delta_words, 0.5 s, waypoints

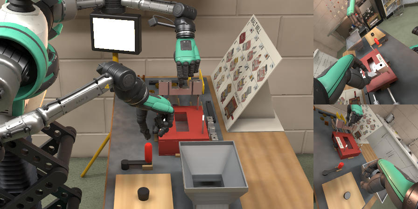R -8 655 1029, 0 100 0, 80 0 60, 18, tips 15 31 124, 23 63 125, 6 64 125, -10 40 66, -21 39 60. L 77 682 1371, -1 100 0, -5 0 100, 5, tips 15 -32 124, 16 -59 126, 6 -45 63, -10 -42 56, -22 -42 51. Base. Camera 858, 0 49 87, 100 0 0

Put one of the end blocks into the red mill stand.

R right 0 open 1t500501500r500500500l499500500 L down 7 close 5t502482494i503518493m500501501r500500500l500500500
